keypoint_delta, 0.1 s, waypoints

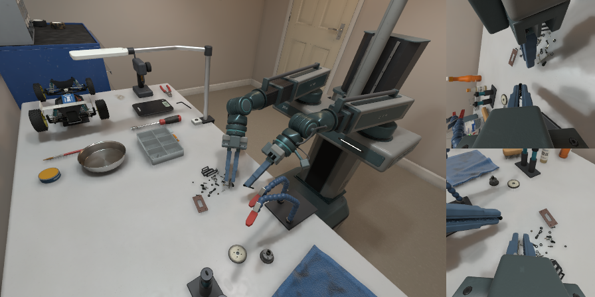R 65 492 490, -7 75 -65, -100 0 10, 10. L 120 469 450, -62 66 -42, 32 71 63, 4. Camera 1277, 5 61 79, 100 -9 0

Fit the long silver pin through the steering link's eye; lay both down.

R500504492500510510500510510 L499500500500497496503503501
